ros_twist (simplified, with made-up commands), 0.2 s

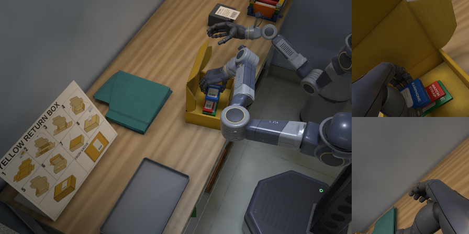R 646 -272 990, 57 80 -18, 81 -58 0, 75, tips 15 2 125, 21 92 126, 4 91 125, -12 92 122, -27 90 109. L 557 -53 906, 0 1 -100, -98 -18 0, 50, tips 15 -12 124, 21 -77 125, 4 -77 125, -12 -77 122, -27 -72 109. Base. Camera 250 909 2008, 28 -54 -79, -90 -44 -1

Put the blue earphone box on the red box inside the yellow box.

right_twist: {linear: {x: 0.000, y: -0.002, z: -0.001}, angular: {x: 0.00, y: 0.00, z: 0.00}}
right_gripper: {position: 0.075}
right_thumb: {thumb_x: 0.000, thumb_y: 0.000, thumb_z: 0.000}
right_index: {index_x: 0.000, index_y: 0.000, index_z: 0.000}
right_middle: {middle_x: 0.000, middle_y: 0.000, middle_z: 0.000}
right_ring: {ring_x: 0.000, ring_y: 0.000, ring_z: 0.000}
right_little: {little_x: 0.000, little_y: 0.000, little_z: 0.000}
left_twist: {linear: {x: 0.022, y: -0.037, z: -0.002}, angular: {x: 0.00, y: 0.01, z: -0.06}}
left_gripper: {position: 0.035}
left_thumb: {thumb_x: 0.000, thumb_y: 0.000, thumb_z: 0.000}
left_index: {index_x: 0.000, index_y: 0.000, index_z: 0.000}
left_middle: {middle_x: 0.000, middle_y: 0.000, middle_z: 0.000}
left_ring: {ring_x: 0.000, ring_y: 0.000, ring_z: 0.000}
left_little: {little_x: 0.000, little_y: 0.000, little_z: 0.000}
cmd_vel: {linear: {x: 0.000, y: 0.000}, angular: {z: 0.00}}
